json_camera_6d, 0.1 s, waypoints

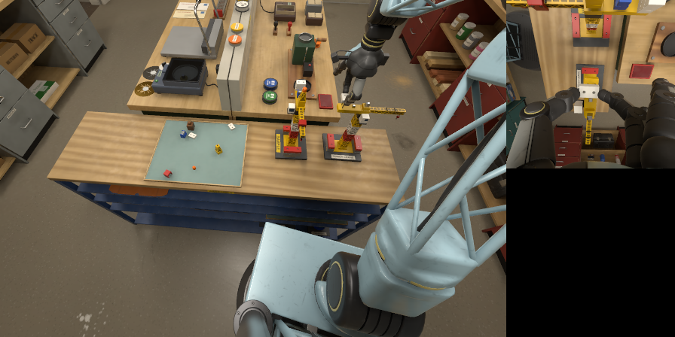R 337 -268 772, 0 48 88, 9 -87 48, 31, tips 0 -31 176, 30 111 168, 0 23 178, -30 106 171. Base. Camera 1698, 0 -49 -87
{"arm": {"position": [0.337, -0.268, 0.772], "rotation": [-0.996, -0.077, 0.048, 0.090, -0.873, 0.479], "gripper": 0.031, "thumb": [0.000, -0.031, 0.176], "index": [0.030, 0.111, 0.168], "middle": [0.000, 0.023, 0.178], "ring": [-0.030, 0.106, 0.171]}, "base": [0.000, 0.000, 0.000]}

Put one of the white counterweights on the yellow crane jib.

{"arm": {"position": [0.339, -0.269, 0.773], "rotation": [-0.996, -0.076, 0.048, 0.090, -0.873, 0.479], "gripper": 0.017, "thumb": [0.000, -0.027, 0.175], "index": [0.030, 0.112, 0.167], "middle": [0.000, 0.017, 0.175], "ring": [-0.030, 0.109, 0.169]}, "base": [0.000, 0.000, 0.001]}
